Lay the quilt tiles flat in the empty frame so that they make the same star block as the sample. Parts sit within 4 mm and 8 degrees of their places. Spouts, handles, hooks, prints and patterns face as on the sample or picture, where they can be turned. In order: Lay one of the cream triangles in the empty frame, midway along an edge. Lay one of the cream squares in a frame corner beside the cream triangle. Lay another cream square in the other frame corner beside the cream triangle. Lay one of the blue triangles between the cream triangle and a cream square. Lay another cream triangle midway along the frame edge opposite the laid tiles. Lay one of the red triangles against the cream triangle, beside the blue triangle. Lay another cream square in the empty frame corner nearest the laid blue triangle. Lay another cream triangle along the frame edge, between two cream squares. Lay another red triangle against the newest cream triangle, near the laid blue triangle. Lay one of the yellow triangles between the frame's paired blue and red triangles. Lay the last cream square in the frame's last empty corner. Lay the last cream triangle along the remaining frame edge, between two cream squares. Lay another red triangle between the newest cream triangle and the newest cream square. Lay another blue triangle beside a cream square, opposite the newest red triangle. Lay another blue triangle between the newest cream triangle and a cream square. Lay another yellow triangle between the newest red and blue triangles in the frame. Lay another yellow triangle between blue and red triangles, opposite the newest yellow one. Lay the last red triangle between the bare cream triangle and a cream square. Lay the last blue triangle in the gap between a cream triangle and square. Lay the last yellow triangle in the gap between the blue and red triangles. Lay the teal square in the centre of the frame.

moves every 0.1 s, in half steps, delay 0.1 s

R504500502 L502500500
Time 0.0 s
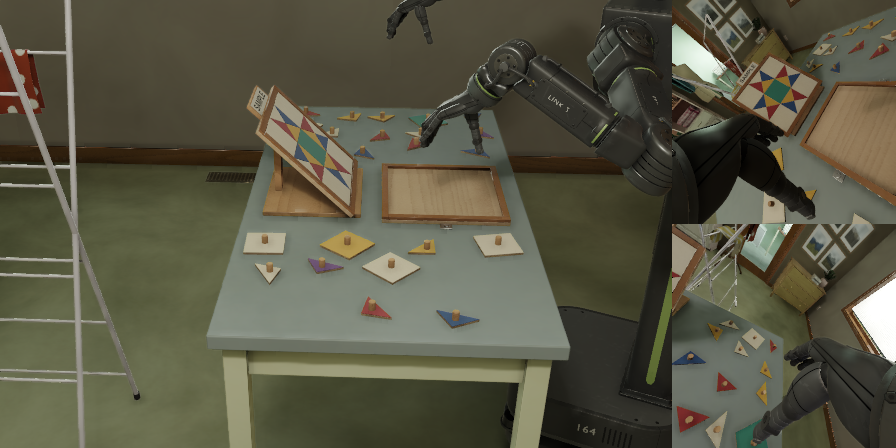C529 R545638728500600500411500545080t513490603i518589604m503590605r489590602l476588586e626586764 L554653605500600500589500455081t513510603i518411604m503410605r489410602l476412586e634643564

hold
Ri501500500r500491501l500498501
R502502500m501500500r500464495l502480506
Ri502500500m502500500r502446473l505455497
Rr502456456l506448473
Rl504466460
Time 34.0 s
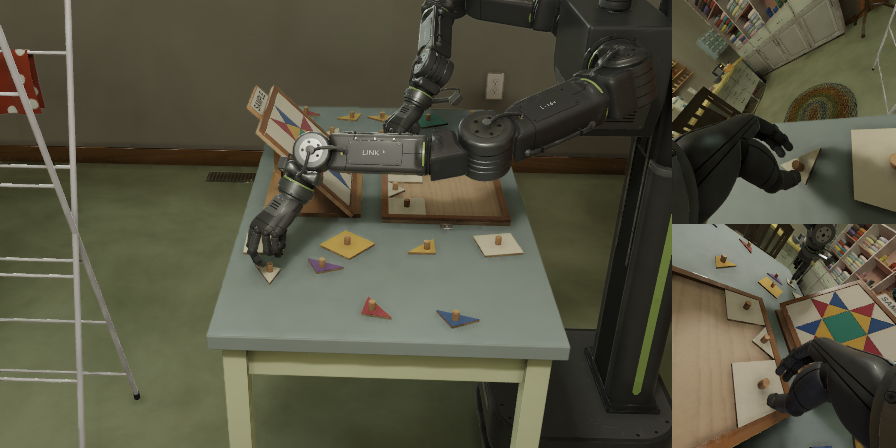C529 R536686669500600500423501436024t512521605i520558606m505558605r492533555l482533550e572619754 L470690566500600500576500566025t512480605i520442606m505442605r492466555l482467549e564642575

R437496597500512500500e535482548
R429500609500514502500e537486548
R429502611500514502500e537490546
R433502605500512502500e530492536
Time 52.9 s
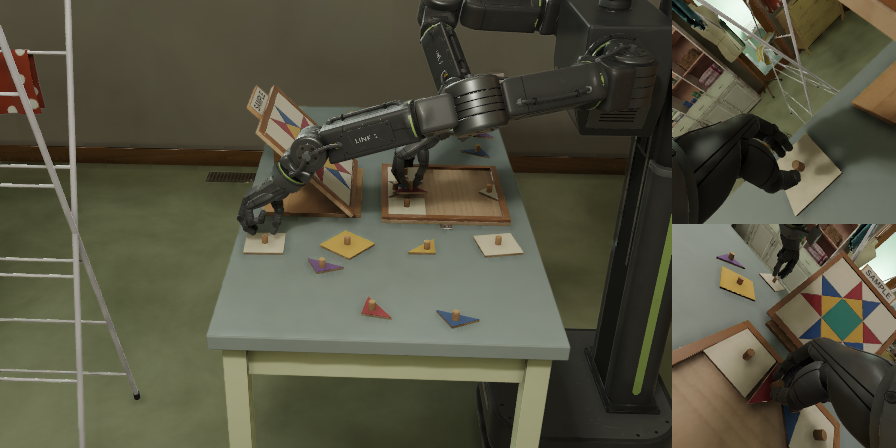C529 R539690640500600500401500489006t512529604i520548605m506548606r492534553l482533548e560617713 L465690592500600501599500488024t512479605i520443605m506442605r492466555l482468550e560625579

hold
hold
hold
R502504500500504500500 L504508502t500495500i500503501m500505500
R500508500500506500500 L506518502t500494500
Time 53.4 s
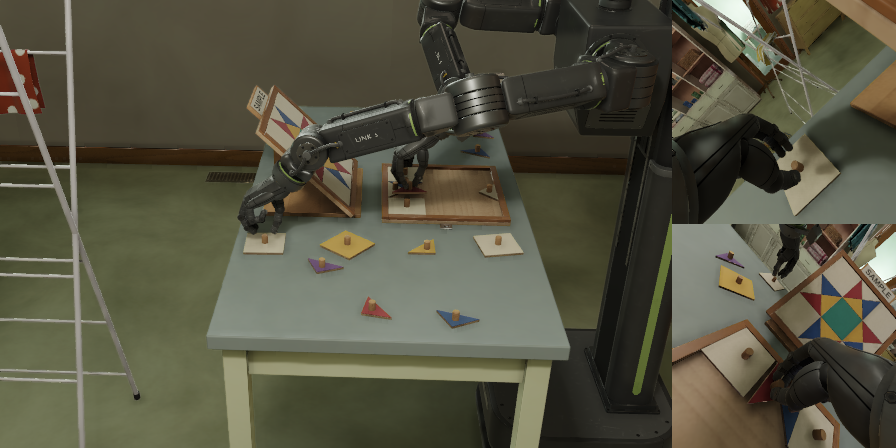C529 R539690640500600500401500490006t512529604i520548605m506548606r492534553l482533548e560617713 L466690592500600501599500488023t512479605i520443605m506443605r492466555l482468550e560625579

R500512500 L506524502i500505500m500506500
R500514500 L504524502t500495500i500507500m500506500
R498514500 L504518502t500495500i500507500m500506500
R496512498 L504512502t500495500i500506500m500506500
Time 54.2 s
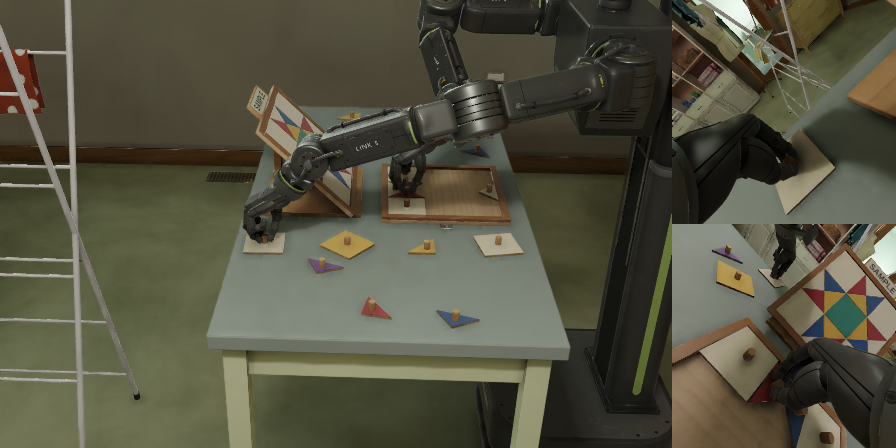C529 R538693640500600501400501492006t512529604i520548605m506548606r492534553l482533548e560619711 L466695592500600501599500487005t512471605i521454607m505452606r492466555l482467550e559628580

Lm500502499r500500498l500499498
hold
R502502502
hold
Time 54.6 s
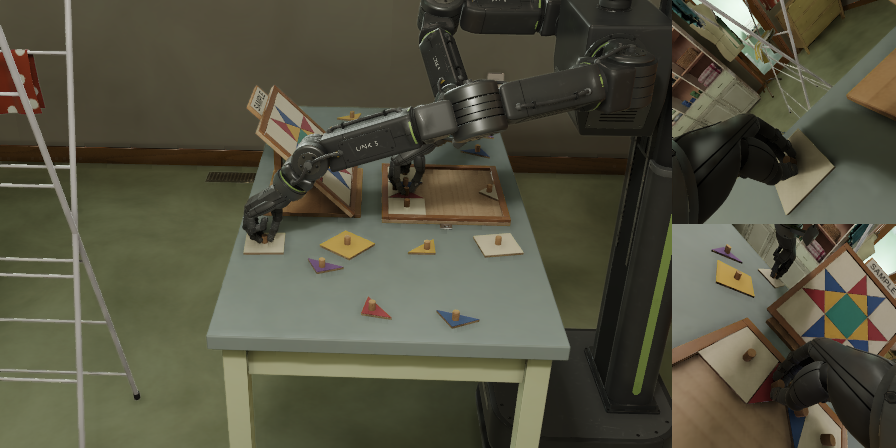C529 R537693639500600501400500492006t513529604i520548605m506548606r492534553l482533548e560619711 L466695592500600501599500487006t512471605i521453605m505452605r492466553l482466548e559628580

Rt501503499
hold
Rt501502500
Rt500501500m500499500 L504498502
R502504502t499500500i500501500m500501500 L504492502
Rt499499500i500502500m500502500 L504476502
Rt500498500i500503500m500503500 L506460500
R502500502t500497500i500503500m500503500 L522446494500506500500
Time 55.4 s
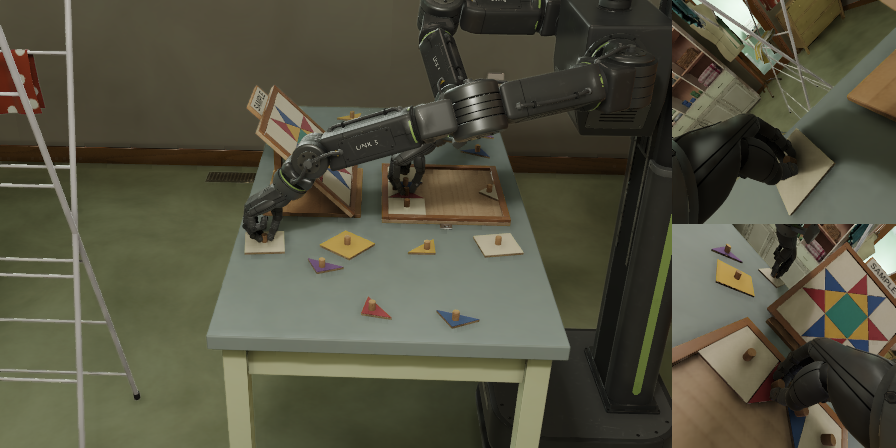C529 R537693640500600501400501492009t512528605i520550605m506549606r492534553l482533548e560620711 L466693592500600500599500487006t513471605i521453605m505452606r492466553l482466548e560626579

R502494502t500494500i500506500m500507500 L544446486500514500500t499497499
R502478500t500494500i500507500m500508500r500500501l500500501 L578458475500526500500
R502462502m500506500e504456498 L608474473500536500500
R494448516r500500502e506436512 L636488478500544500500
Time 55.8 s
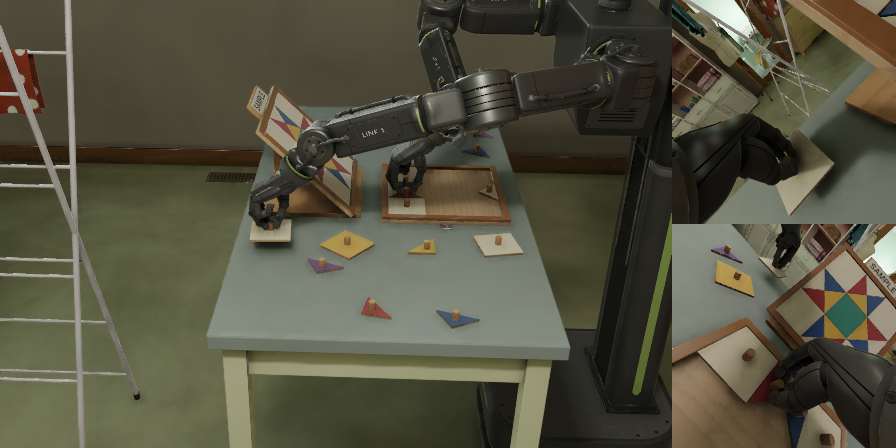C529 R537692640501600500400501492021t512522605i520556605m506557606r492534554l482533549e560618712 L473685589500600500598500479006t512471605i521453605m505452606r492466553l482466548e566618566

R482438532e510428528 L658494492500550500500
R465434556l501500501 L668496512500554500500
R451432579 L672498534502558500500
R437432597500498500500 L669498554502558498500e595522425
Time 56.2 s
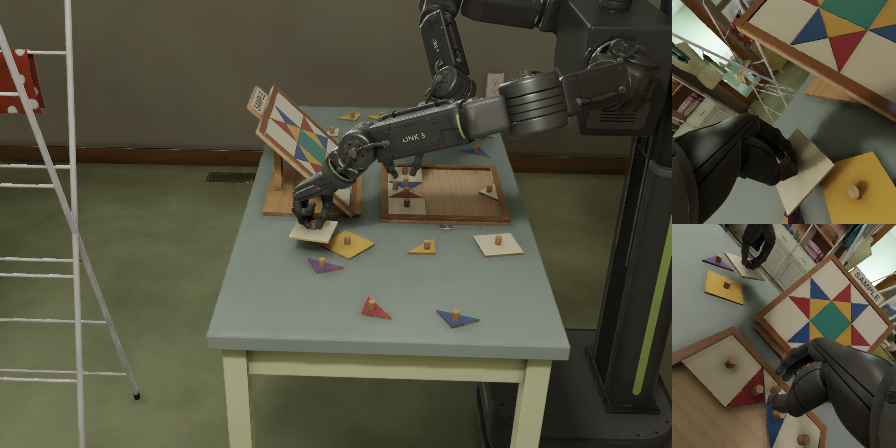C529 R534682645500600500400500492024t512521605i520558605m506558606r492534555l482533550e562608719 L496684588499600500589501455006t512471605i521453605m505452606r492466553l482466548e583615548

R427436609 L663498570502558498500
R419444615500496500500 L655500584500558498500
R415454617 L649500596500558498500
R413466619500496502500 L643500606500558498500
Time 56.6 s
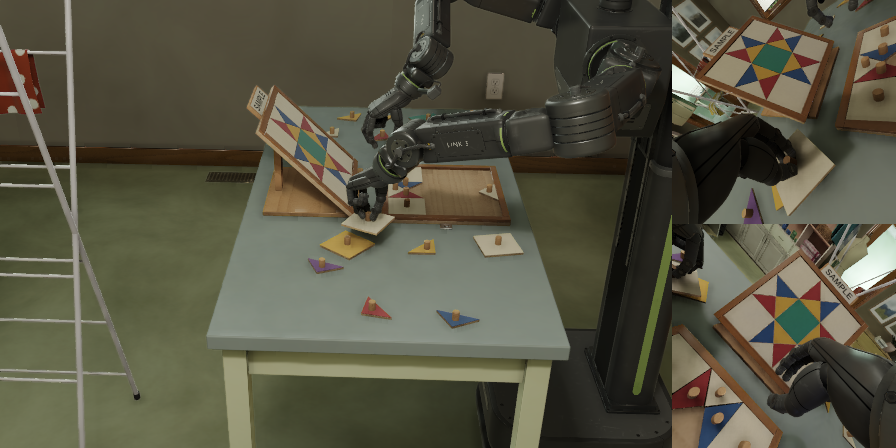C529 R522672661501600500400501490024t512521605i520558605m506558606r492534555l482533550e566603735 L521684598499600500571501429006t512471605i521453605m505452606r492466553l482466548e595618540

R413478617 L635500614500558498500
R411492615500496502500 L629500621500558498500e482494510
R409504613 L625502627502558498500e462488520
R407516613 L619502633502558498500
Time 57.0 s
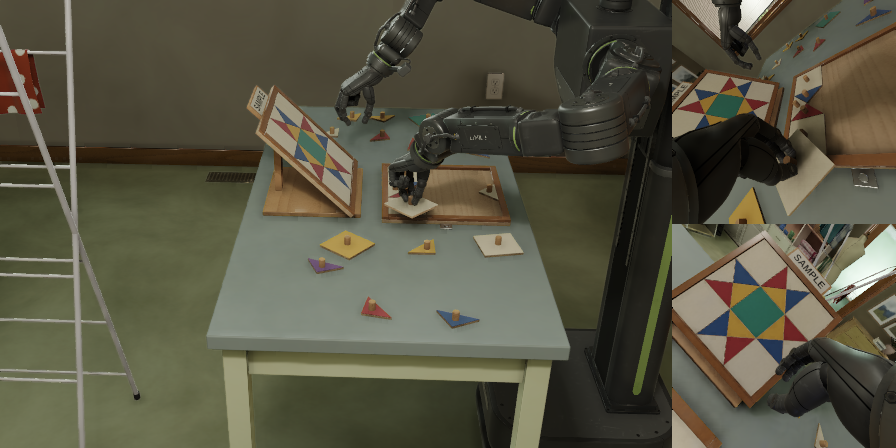C529 R508669679500600500401500488024t512521605i520558605m506558606r492534555l482533550e570605746 L542684616499600499546500411006t512471605i521453605m505452606r492466553l482466548e594618540

R405528611500498502500 L618502637502558498500
R403542609500496502500 L614502639500558498500
R401552605 L610502639500558498500e395484589
R405560597 L599502633502556498500
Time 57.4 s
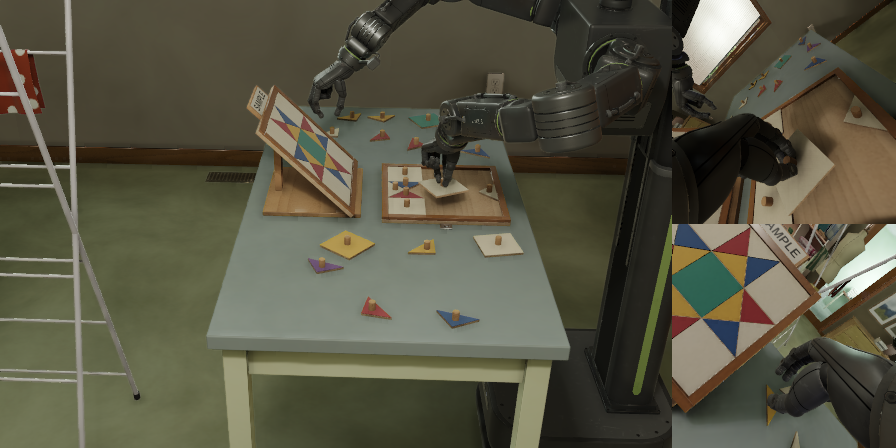C529 R493673697501600500401501487024t512521605i520558605m506558606r492534555l482533550e570612749 L559684636499600499517499401006t512471605i521453605m505452606r492466553l482466548e581616549

R413564587500498502500 L589504623502552498500
R429566569 L573510603502542498500
R445564553 L559516581502534500500
R464556532 L541524556502524500500
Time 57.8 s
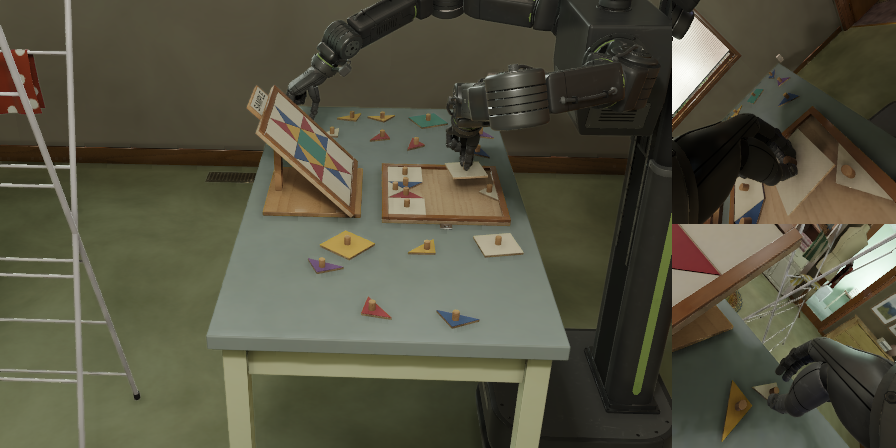C529 R481681709501600500401501485024t512521605i520558605m506558606r492534555l482533550e568619747 L571685653500600499492499400006t512471605i521453605m505452606r492466553l482466548e570615561

R480544518500500502500 L526528534
R492532506 L514526518
R498520500 L508520508
hold
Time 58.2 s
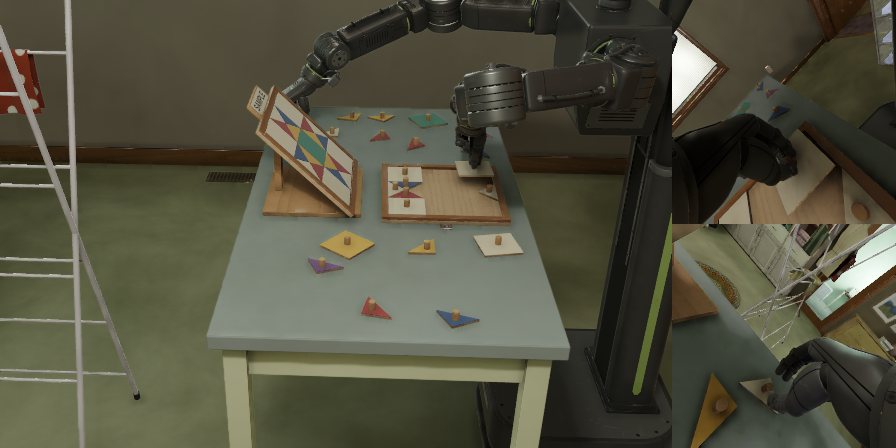C529 R476689714500600500401500485024t512521605i520558605m506558606r492534555l482533550e567626744 L576688660500600500482500402006t512471605i521453605m505452606r492466553l482466548e564618569

hold
hold
Lt501496499
hold
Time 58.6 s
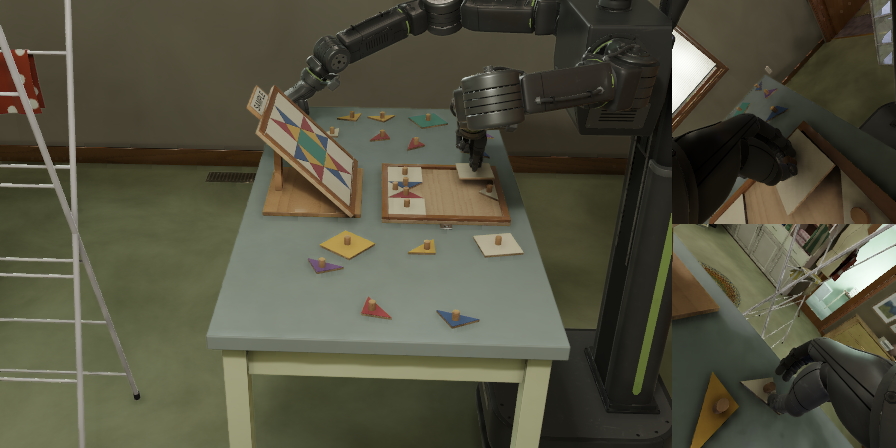C529 R475690714500600500401500485024t512521605i520558605m506558606r492534555l482533550e567627743 L576689661500600500482500402006t512471605i521453605m505452606r492466553l482466548e564619570

hold
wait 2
R504500498 L502504498
hold
hold
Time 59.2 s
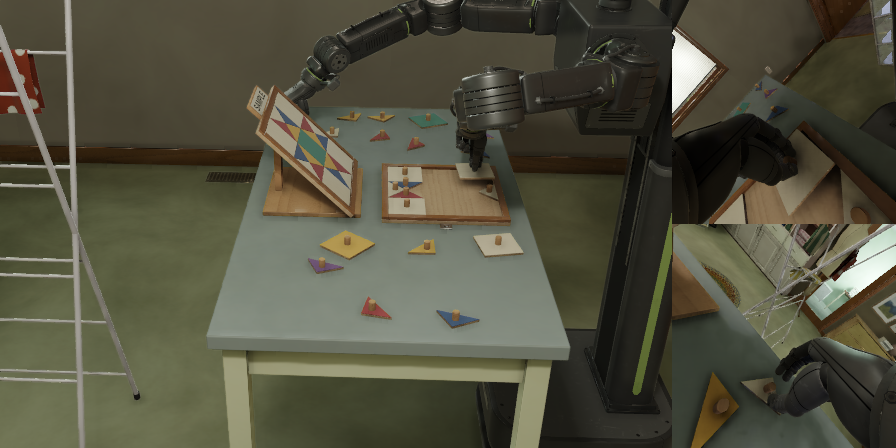C529 R475690714500600500401500485024t512521605i520558605m506558606r492534555l482533550e566627743 L576690661500600500482500402006t512471605i521453605m505452606r492466553l482466548e564620570

L502502498
hold
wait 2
R500510498t501506500i500496501m500494500e496500488 L500504500500508500500
R498518498 L500506500500514500500
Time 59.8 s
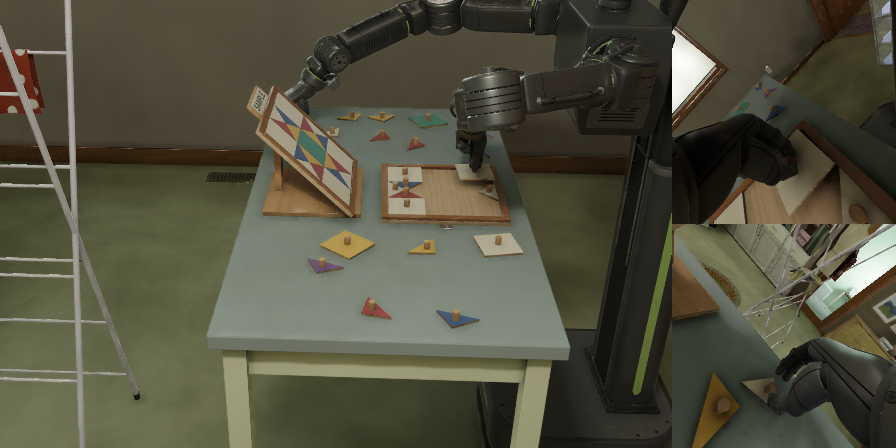C529 R475690713500600500401500485024t512521605i520558605m506558606r492534555l482533550e567627743 L576690660500600500482500402006t512471605i521453605m505452606r492466553l482466548e564620569

R498526498i500495500m500494500 L500508502500514500500
R500526496t500505500i500493500m500494500 L500508500
R502520498t500505500i500493500m500494500 L502512500
R502514498t500505500i500494500m500494500 L504514500
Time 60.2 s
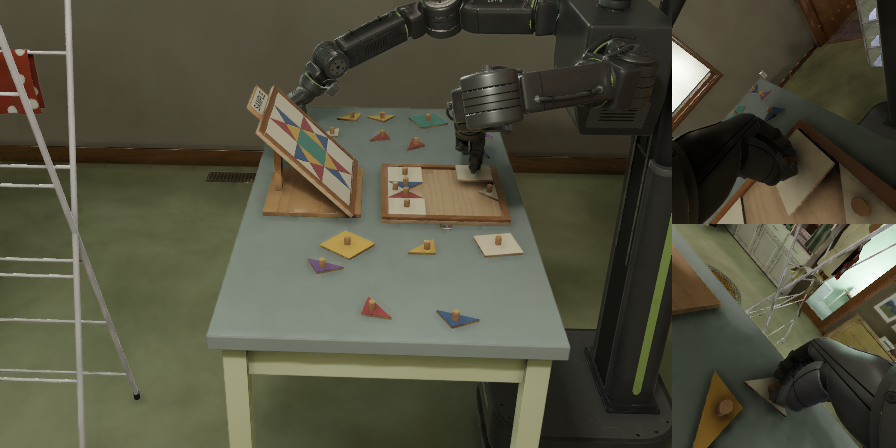C529 R475694713500600500401500485008t513528605i520550606m506549606r492534555l482533550e566629741 L575691660500600500475500403006t512471605i521453605m505452606r492466553l482466548e564619570

Rt500505499i500493499m500493499 L506514502
Rt500504499i499497499m499498499 L508510504e496498508
R504502500r500500499l500500499 L508508506
Rr500500498 L508506506
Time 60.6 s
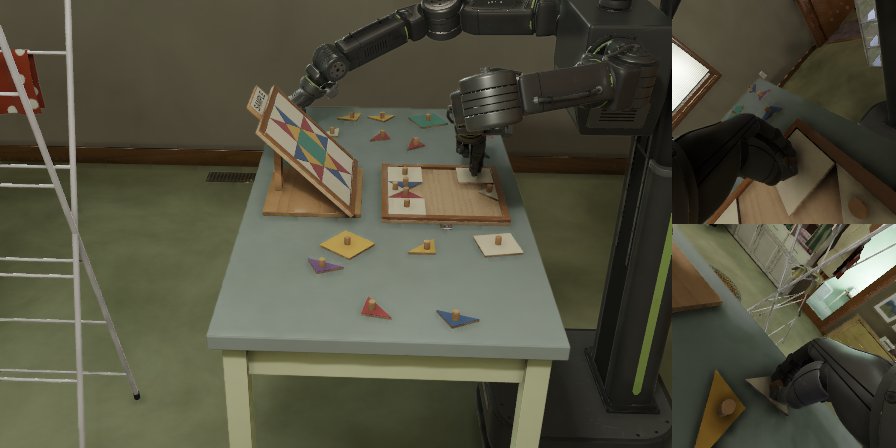C529 R475695713500600500401500485005t512529605i520548606m505547606r492534555l482533550e566629741 L576693661500600500475500403006t512471605i521453605m505452606r492466553l482466548e563620571

Rl500500498
L506504502
L504504500
hold
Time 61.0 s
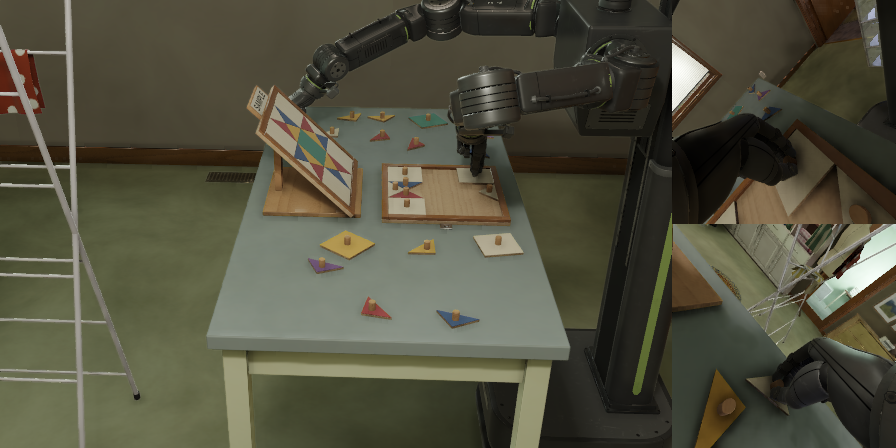C529 R475695713500600500401500485006t512529605i520548606m505547606r492534554l482533548e566629741 L577693661500600500475500403006t512471605i521453605m505452605r492466553l482466548e563620572

hold
hold
R502498500 L504504500t500498500i500501500m500501500
R502492500 Lt501500500i500499500m500501500
R502476500 Lt500501500m500499500
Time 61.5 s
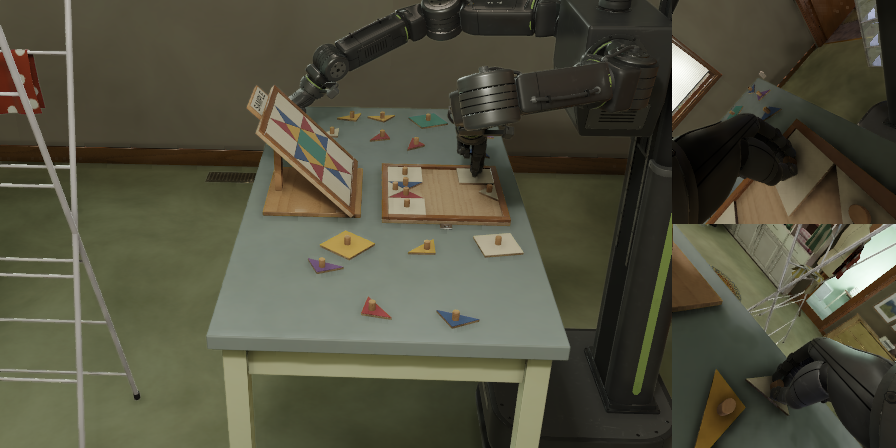C529 R475695713500600500401500485006t512529605i520548606m505547606r492534554l482533548e566629741 L577693661500600500475500403006t512471605i521453605m505452606r492466553l482466548e563620572

R506460498500498500500 Lt500502500i500498500m500498500
R522448490500492500500 L504500500t500502500i500497500m500497500
R542446482500482500500 L504494500t500503500i500496500m500497500
R568460465500470500500e527458552 L502480500t500507499i500491500m500492499r500500501l500500501
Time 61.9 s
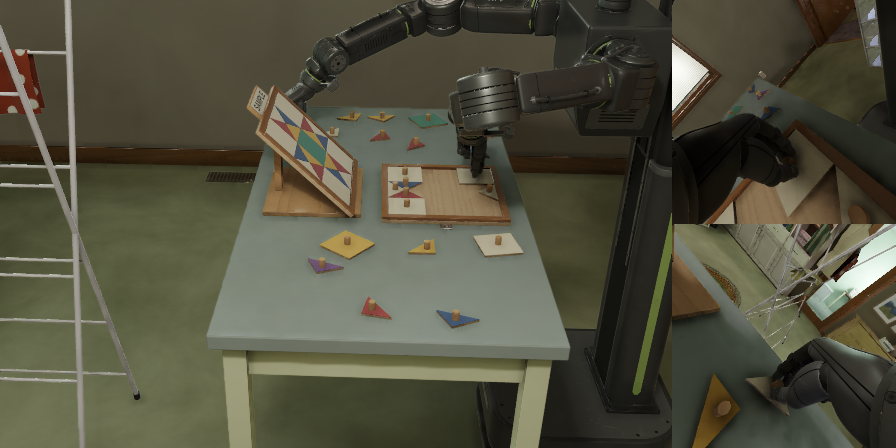C529 R476689712500600500401500483006t512529605i520548606m505547606r492534554l482533548e567625745 L577693661500600500475500403011t512473605i521451605m505450606r492466553l482466548e563620572

R592478455500458500500e531468560 L502466496
R615492441500448500500e539472564 L502460480500502500500r500500502
R631498433500440500500e539482562 L502464458t501502500m500498500
R641502426500434498500e539488556 L501476426500504500500t501500500i499499500l501501501
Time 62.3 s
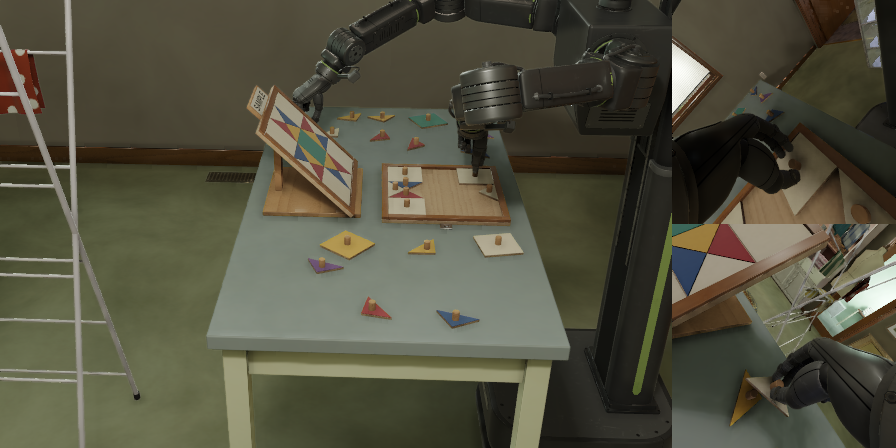C529 R490685705499600500408499462006t512529605i520548606m505547606r492534554l482533548e573620755 L577688660500600500475500403024t512480604i521443605m505442605r492466555l482466549e565617568

R647502424500432498500e537494550 L503488396500506500500
R647502424500432498500e530500540 L503496370500506500500
R647502424500432498500e524498530 L502500350498508500500
R647502424498430498500 L502502340498508500500
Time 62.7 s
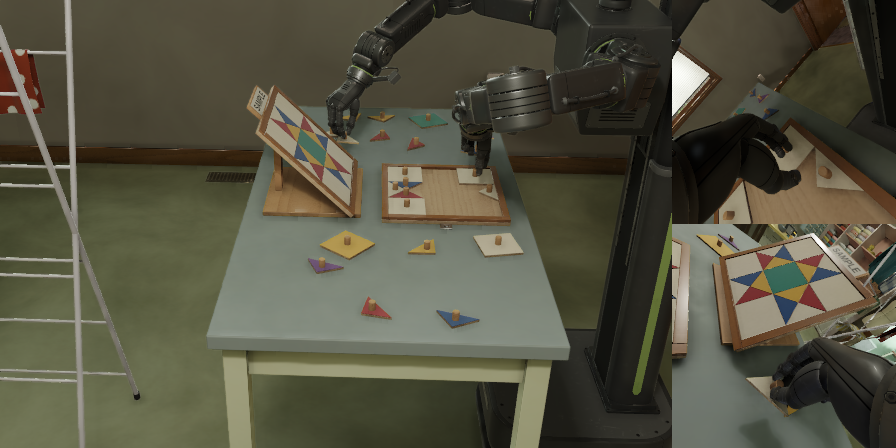C529 R512685693499600500427499432006t512529605i520548606m505547606r492534554l482533548e578619762 L576686643500600500472500404025t513479604i520442605m505442605r492466555l482467550e580617551

R649502424500430498500 L504502336498508500500
R649502424500430498500 L504502334500508500500
R647502424500432498500e496500496 L504502336498508500500
R637502430500434498500 L504502344498508500500
